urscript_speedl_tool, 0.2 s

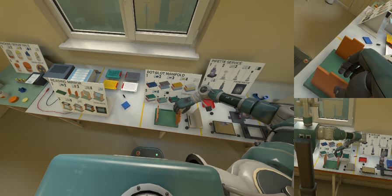R 237 666 263, -4 98 -19, -100 -5 -2, 27, tips 15 26 124, 21 68 125, 4 68 125, -12 68 122, -27 70 109. Base. Head 4 60. Camera 805, 0 87 50, 100 0 0

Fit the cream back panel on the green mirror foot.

speedl(in_tool([0.044, -0.086, -0.121, 0.02, -0.13, -0.09]), a=5)
rq_move(181)
set_thumb([0.000, 0.000, 0.000])
set_index([0.000, 0.000, 0.000])
set_middle([0.000, 0.000, 0.000])
set_ring([0.000, 0.000, 0.000])
set_little([0.000, 0.000, 0.000])
set_base([0.000, 0.000, 0.00])
set_head([0.00, 0.00])
